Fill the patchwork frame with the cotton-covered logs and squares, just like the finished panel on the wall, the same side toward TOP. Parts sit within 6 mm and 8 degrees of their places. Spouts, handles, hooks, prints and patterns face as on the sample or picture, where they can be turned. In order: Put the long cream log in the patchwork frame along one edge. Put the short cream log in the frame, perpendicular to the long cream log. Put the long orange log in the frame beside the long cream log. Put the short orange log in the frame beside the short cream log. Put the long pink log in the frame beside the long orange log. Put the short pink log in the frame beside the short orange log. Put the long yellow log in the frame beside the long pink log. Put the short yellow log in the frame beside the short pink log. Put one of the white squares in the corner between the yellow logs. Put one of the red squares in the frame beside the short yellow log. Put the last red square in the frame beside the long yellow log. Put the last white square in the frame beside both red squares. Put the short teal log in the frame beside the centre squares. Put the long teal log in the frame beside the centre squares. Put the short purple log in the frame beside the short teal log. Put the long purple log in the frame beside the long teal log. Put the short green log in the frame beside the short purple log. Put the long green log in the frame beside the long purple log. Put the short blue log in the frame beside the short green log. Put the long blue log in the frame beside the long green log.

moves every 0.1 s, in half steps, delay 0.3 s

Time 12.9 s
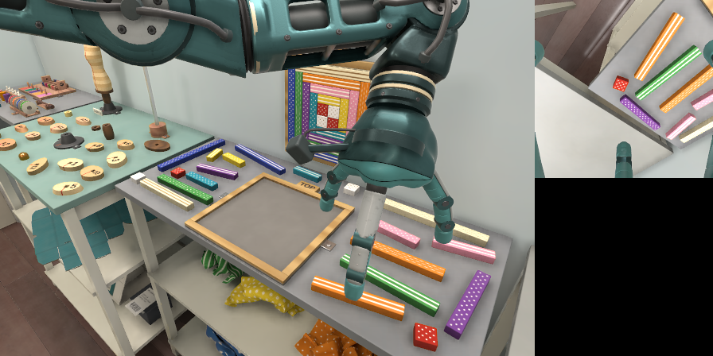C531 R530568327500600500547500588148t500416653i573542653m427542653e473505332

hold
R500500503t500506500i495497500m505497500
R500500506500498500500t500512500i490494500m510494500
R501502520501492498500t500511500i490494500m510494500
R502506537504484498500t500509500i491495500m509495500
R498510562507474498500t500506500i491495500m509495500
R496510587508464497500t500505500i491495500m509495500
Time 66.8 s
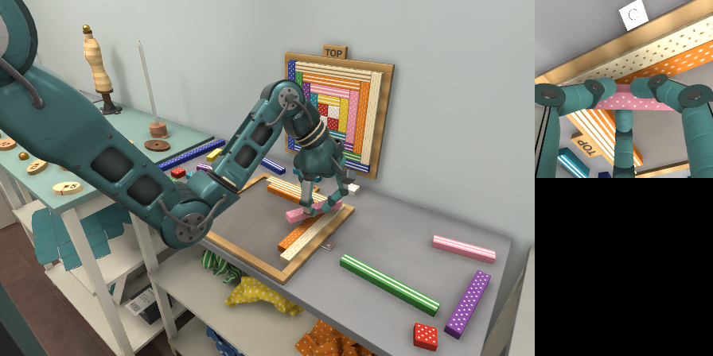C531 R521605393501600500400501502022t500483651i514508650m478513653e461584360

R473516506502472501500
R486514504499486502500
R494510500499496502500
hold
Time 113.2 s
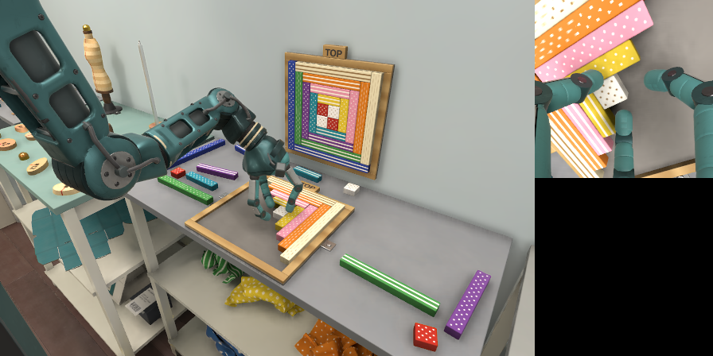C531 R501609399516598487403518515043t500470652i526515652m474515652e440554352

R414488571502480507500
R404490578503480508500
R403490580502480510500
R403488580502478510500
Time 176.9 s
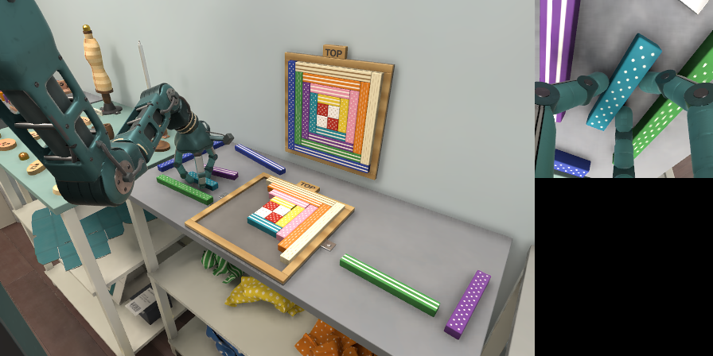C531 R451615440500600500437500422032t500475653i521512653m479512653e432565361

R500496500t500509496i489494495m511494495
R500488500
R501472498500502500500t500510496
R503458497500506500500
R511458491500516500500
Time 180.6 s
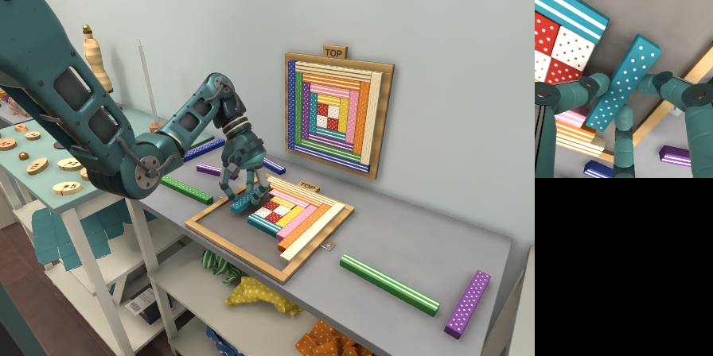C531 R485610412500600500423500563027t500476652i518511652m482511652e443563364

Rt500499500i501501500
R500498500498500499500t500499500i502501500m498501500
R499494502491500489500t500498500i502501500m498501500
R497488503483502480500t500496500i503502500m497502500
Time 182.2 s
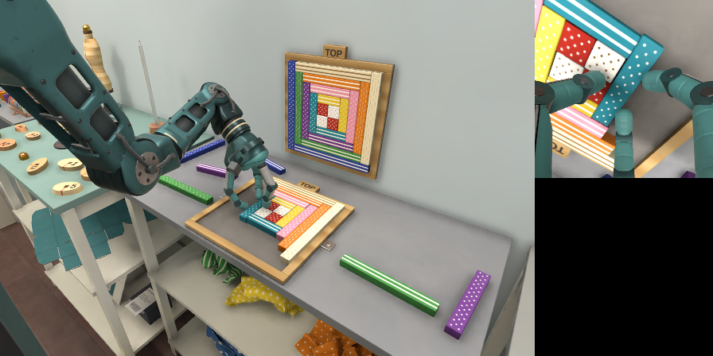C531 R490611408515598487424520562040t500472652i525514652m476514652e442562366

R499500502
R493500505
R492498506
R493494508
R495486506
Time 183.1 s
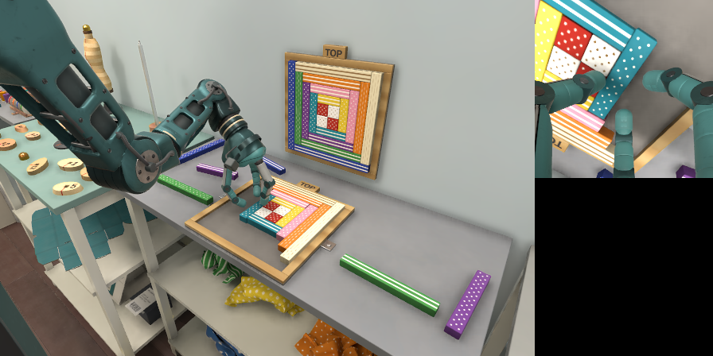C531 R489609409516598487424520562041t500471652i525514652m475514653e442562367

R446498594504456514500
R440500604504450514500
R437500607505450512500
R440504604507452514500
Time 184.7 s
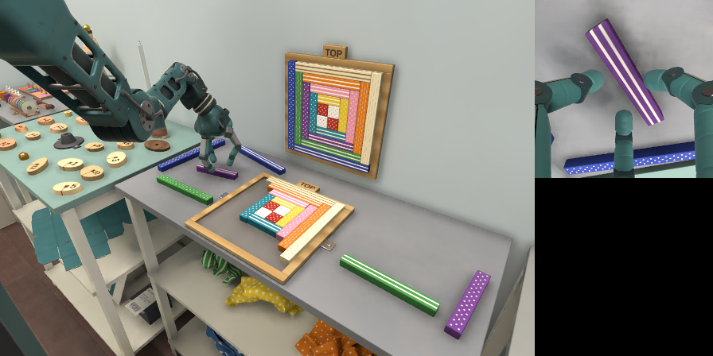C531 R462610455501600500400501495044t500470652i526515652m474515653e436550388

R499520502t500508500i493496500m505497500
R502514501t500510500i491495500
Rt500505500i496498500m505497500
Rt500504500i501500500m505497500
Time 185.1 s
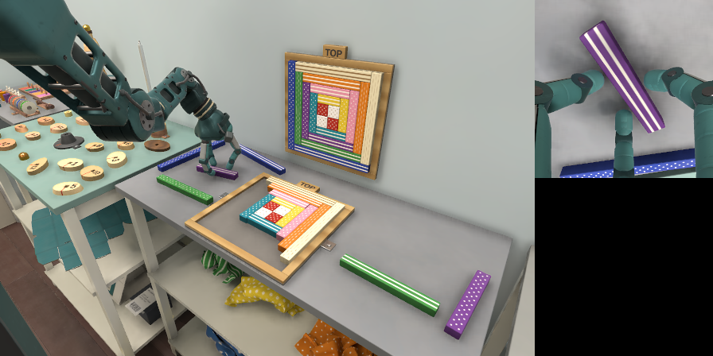C531 R462614455500600500400500495041t500471652i525515652m475514653e436550388

Rt500503498i496498498m504498498
Rt500506497i491495496m507496496
R500496500m507496496
R500488500t500506498i491495497
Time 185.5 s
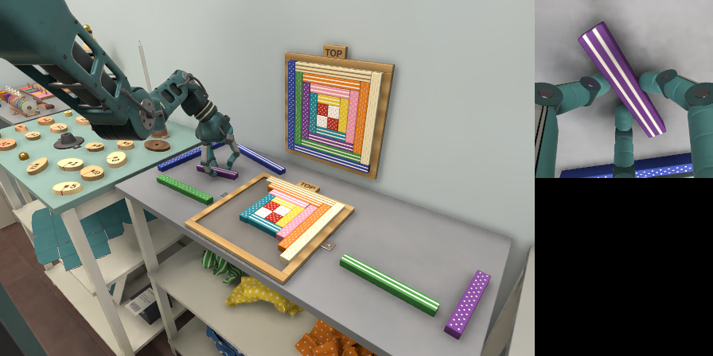C531 R462615455500600500400500495031t500478653i522513653m480512653e436550389

R500472497
R502460491
R511458470500504500500
R522468442500506500500
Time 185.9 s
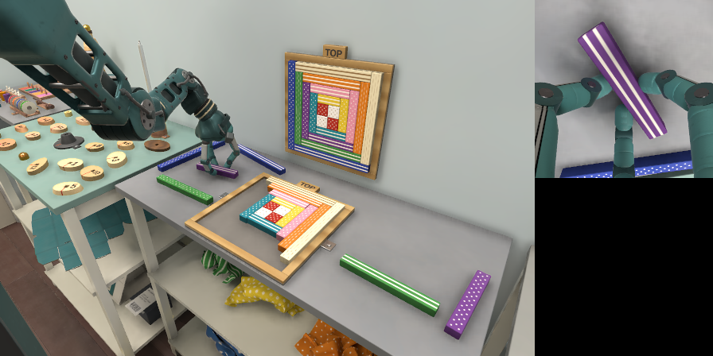C531 R462613455500600500400500495027t500479652i521512652m482511652e436550389

R531482413500508500500
R538494393500508500500t500506498i489494496m508496497
R542500383500510500500t500507497i488493495m509495496
R543500381499510502500t500508497
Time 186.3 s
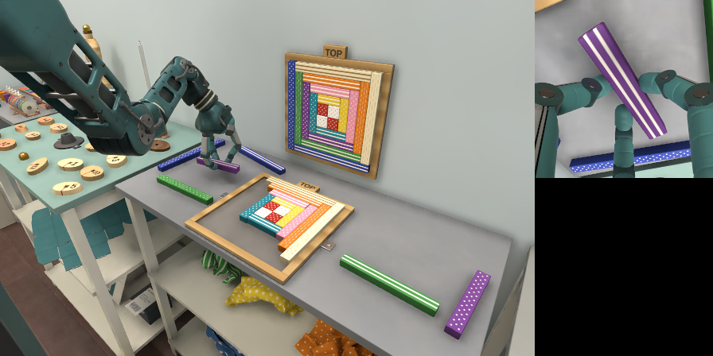C531 R465605446500600500400500498027t500479652i521512652m482511652e436554383

R542500383497510500500m509495496
R544500384498510499500
R542500383498510499500
R542500383498510499500
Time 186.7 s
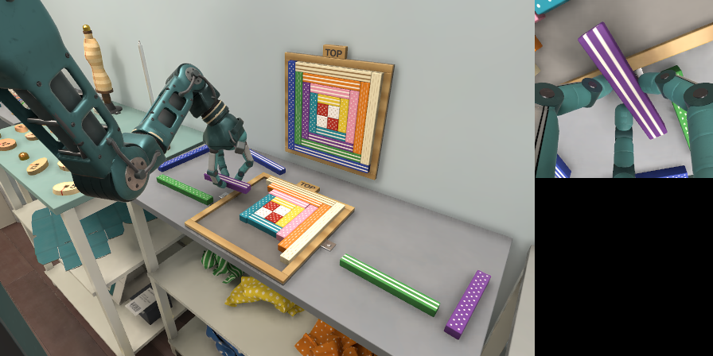C531 R474605421499600501400499505026t500480652i521512653m482510651e437564364

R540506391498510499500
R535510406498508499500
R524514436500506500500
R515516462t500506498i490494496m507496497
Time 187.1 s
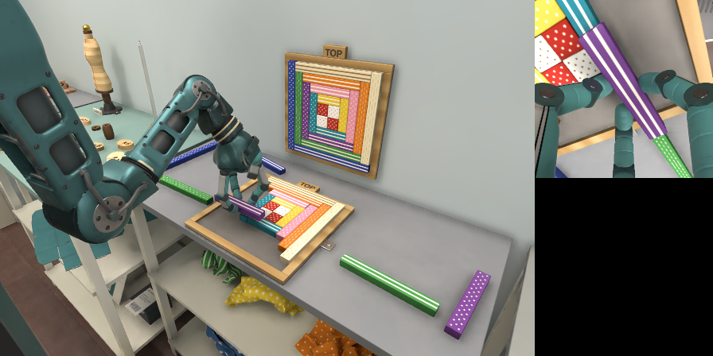C531 R484605396500600500401500512026t500480652i521512653m482510651e435568346

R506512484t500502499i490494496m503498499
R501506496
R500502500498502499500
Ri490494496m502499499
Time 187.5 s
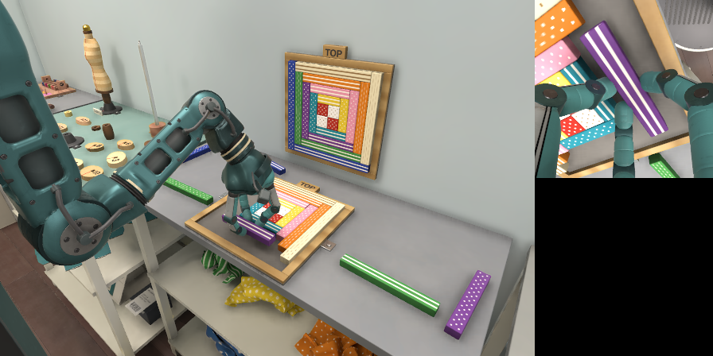C531 R488608384500600501401499516022t500483651i522513653m486508650e431569338

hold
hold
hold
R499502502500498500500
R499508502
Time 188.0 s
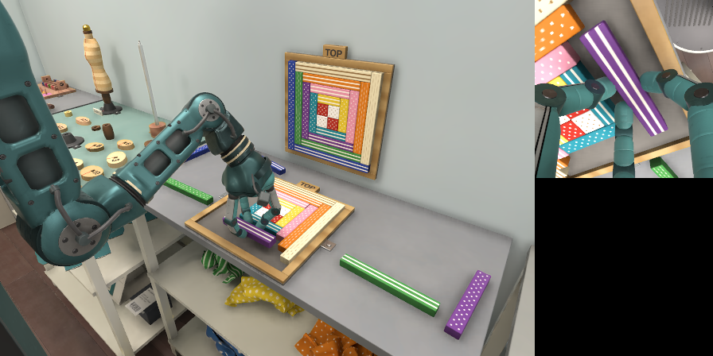C531 R488609384500600500401500517023t500483651i522513653m486508650e431569337

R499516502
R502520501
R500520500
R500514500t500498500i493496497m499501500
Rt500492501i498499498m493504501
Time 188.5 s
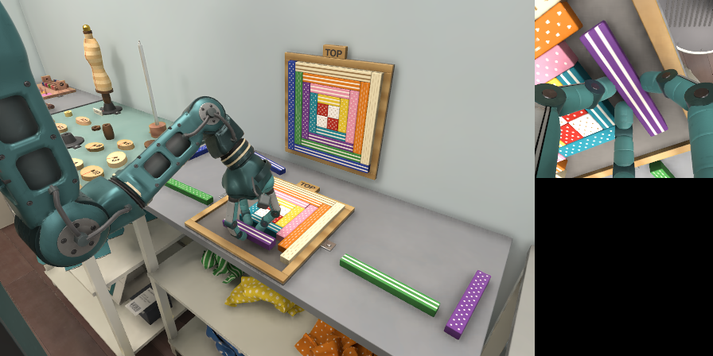C531 R488611384500600500401500516023t500483651i522513653m486508650e430569337

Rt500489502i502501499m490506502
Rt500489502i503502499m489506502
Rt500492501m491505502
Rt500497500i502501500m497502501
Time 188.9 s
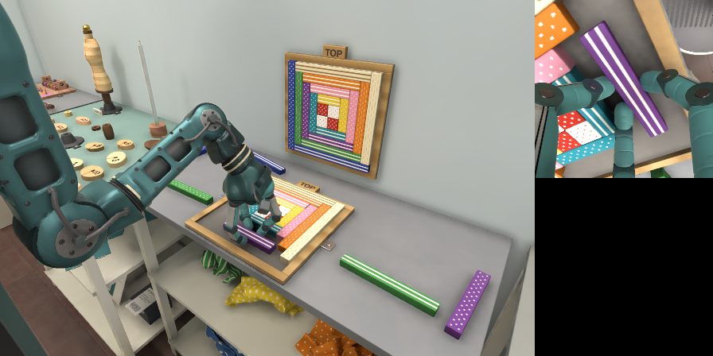C531 R488613384500600500401500516027t500479651i523513653m484510650e430569337

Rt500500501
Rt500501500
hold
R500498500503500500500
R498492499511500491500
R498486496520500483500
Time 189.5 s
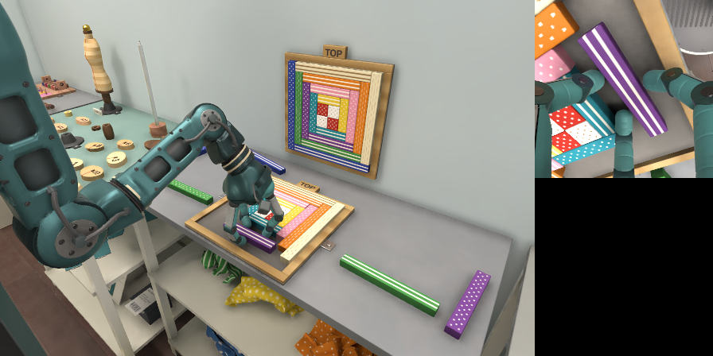C531 R488613384500600500401500516042t500471653i525515652m474515653e430569337

R495486496522500482500
R494488498518500486500
R500494503509500492500
R508498509
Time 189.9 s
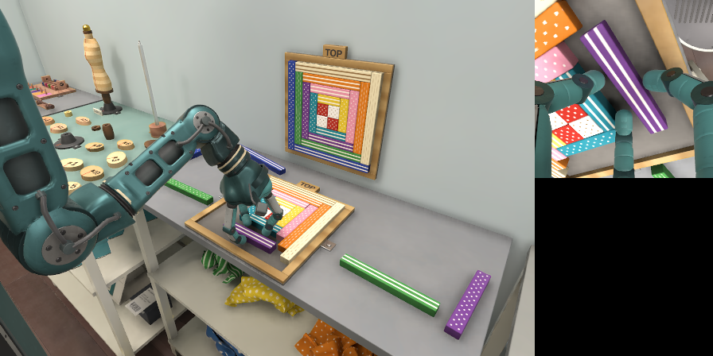C531 R488612384506600508401505516042t500471652i525515652m474515653e427569332

R520502520
R524500527
R520500523
R514500515i499500500
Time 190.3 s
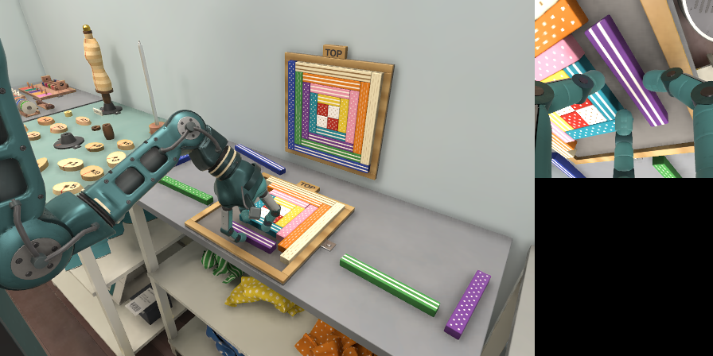C531 R488610385513598516402510517042t500471652i525515652m474515653e423569328

hold
hold
R502500501i498499500
hold
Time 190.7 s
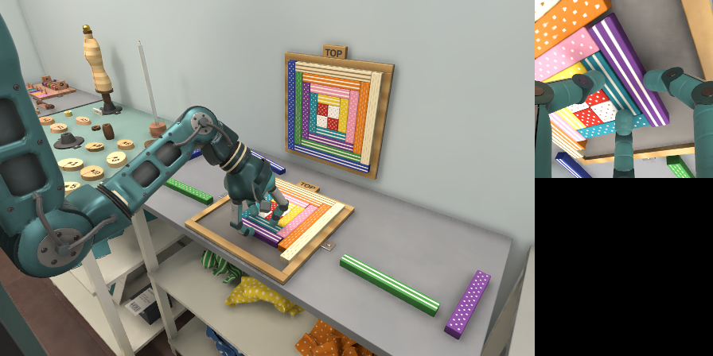C531 R492610389513598516402510517042t500471652i526515652m474515653e427569333

R500500500i497498500
R497500497
R494500492
R494500492
R495496493
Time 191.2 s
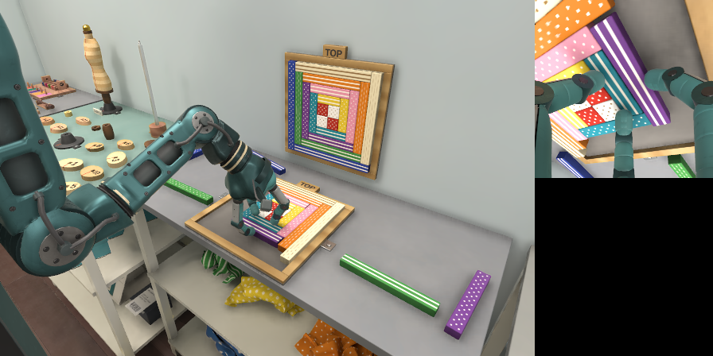C531 R493610389513598516402510517042t500471652i526515653m474515653e427569333

R500486494i501500500
R507480492
R529484483500506503500
R553490467499512504500t500499500i502501500m499500500
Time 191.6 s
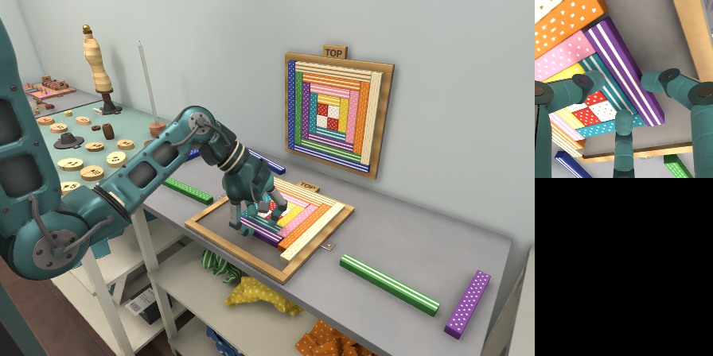C531 R492609388513598516402510517041t500471652i524514653m474515653e426569332

R580496451498518506500
R597500439496520507500
R606500434496522507500
R608498432495524506500
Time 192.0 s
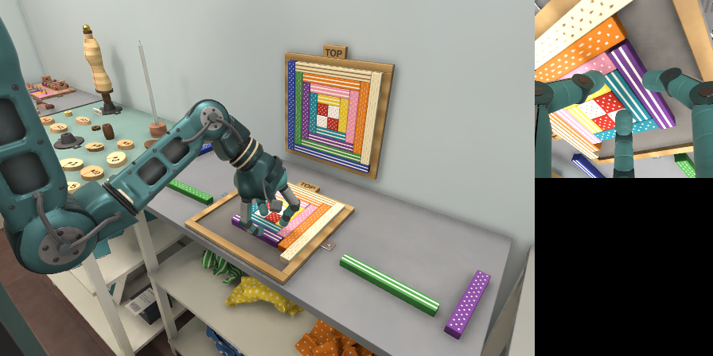C531 R499606383511598515403508522042t500470652i525515653m474515653e428569334

R609498431495524506500
R608500432495524506500
R608500432495524506500
R608498432493524505500
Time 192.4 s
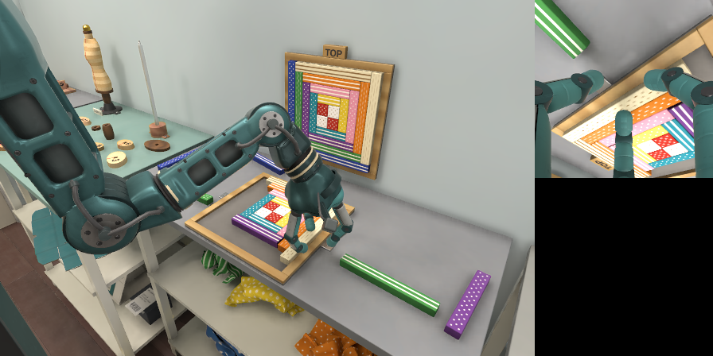C531 R522606369508599511408503538043t500470652i526515653m474515653e441568342

R609498434493524505500
R608500435495524503500
R600502438495522503500
R593504443495520503500
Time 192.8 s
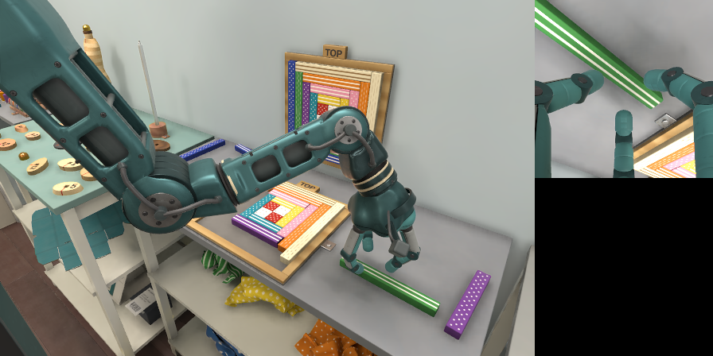C531 R545606354504600506416500554044t500470652i526515653m474515653e462562344

R576508453495516503500
R559516464496512502500
R536516481497508500500
R514510493
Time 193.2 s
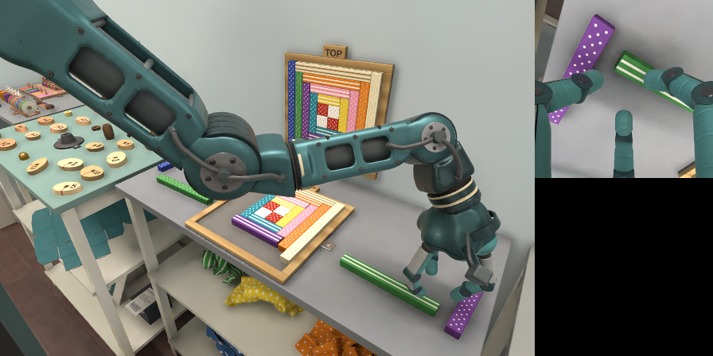C531 R566607341500600502425499566044t500470652i526515653m474515653e485548343

R502506501
hold
hold
hold
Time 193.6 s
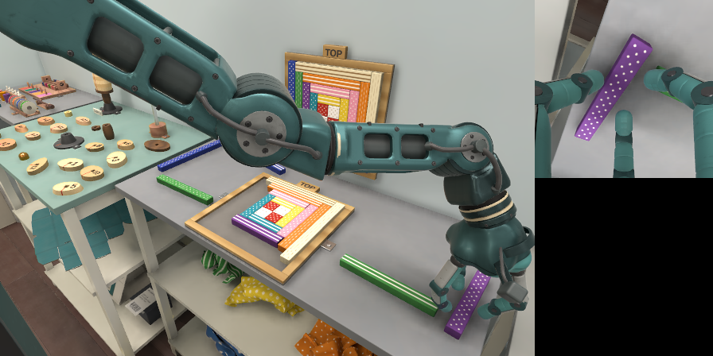C531 R572610337499600501428499570044t500470652i526515653m474515653e496536342

R500504500
R500508497498500499500
R500516497
R498522499t500503500i497498500m503498500
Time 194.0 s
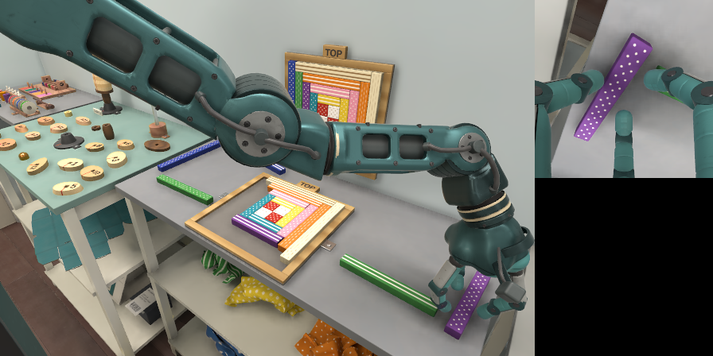C531 R572610337500600501428500570044t500470652i526515653m474515653e496536342

R500518500500502500500t500508500i495497500m508496500
R500514500t500510500m506496500
R500506500t500505500i495497500m505497500
Rt500499500i495497500m504497500
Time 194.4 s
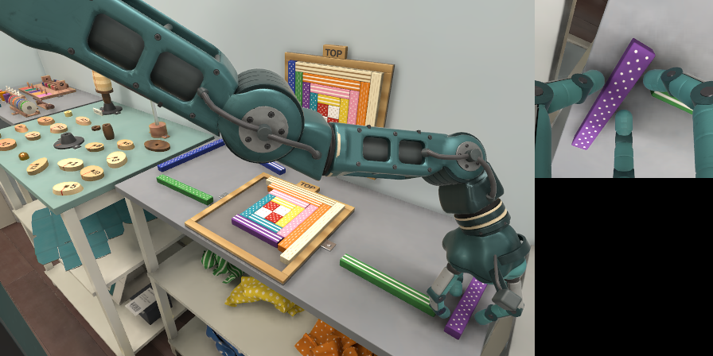C531 R572614336500600500428500570041t500471652i525514653m475514653e497535342

R497504500t500503498i495497498m505497498
Rt500508497i492496496m509495496
Rt500511496i490494495m511493494
hold
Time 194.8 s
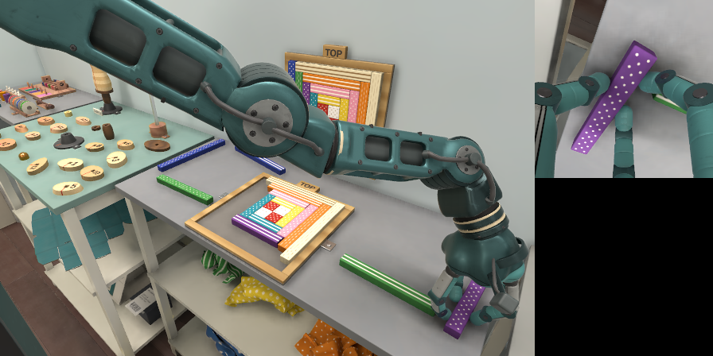C531 R572614336501600500429500570031t500475653i521512653m479512653e498534342

Ri492495496
Rm509494496
R500500500i491495495m510494495
R500490500e500490500
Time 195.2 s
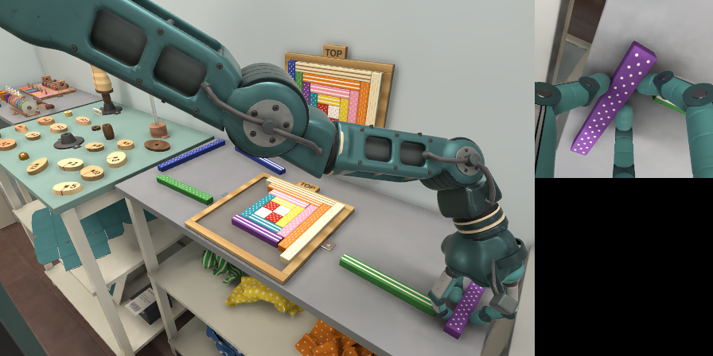C531 R572615336501600500429500570028t500477652i519511652m481511652e498534342

R500476500e500474500
R500462500e500462500
R500462500e500462500
R498476499e500476500
R500492500e500490500
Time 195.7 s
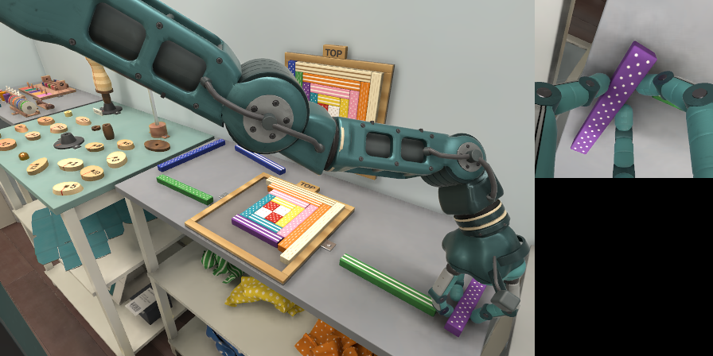C531 R572613336500600500429500570027t500477652i519511651m482511652e498531342

hold
hold
hold
hold
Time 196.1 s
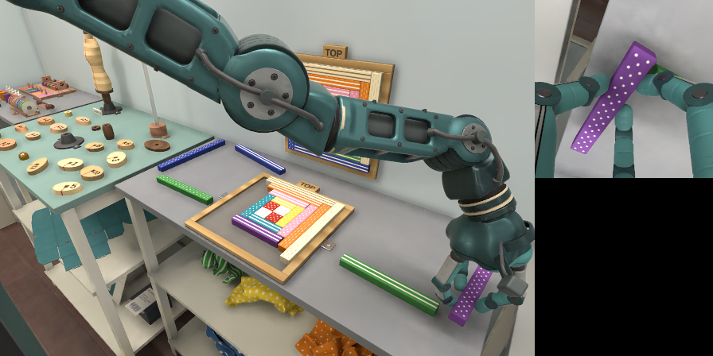C531 R572607336500600500429500570027t500477652i519511651m482511652e498526342

R500496500
R499494502
R495490503
R486488509
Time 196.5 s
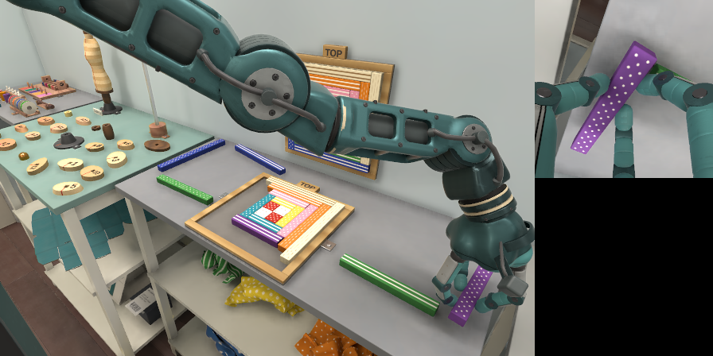C531 R572607336500600500429500570027t500477652i519511651m482511652e498526342

R462490528500498500500
R438496546
R416500565500498500500
R406500574500498500500
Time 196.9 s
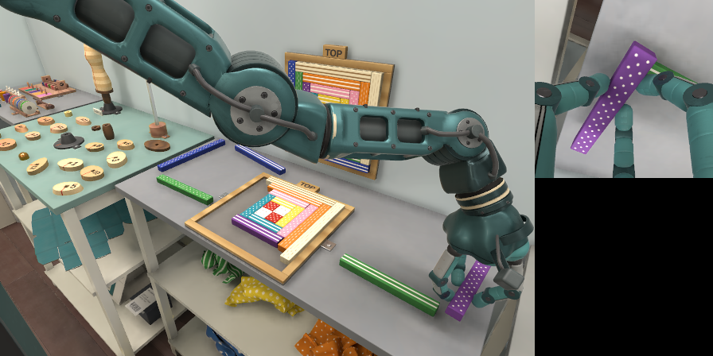C531 R570605338500600500429500570027t500477652i519511651m482511652e495530343

R401500576500496500500
R400500577
R400500577500498503500
R401500576500498503500
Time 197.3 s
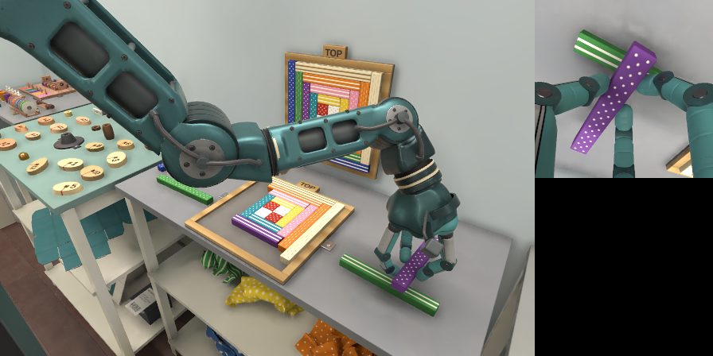C531 R552605352501600500427501569027t500477652i519511651m482511652e477546347

R401500576502496501500
R400502577i492495497
R400502577500498500500
R402500579499498502500
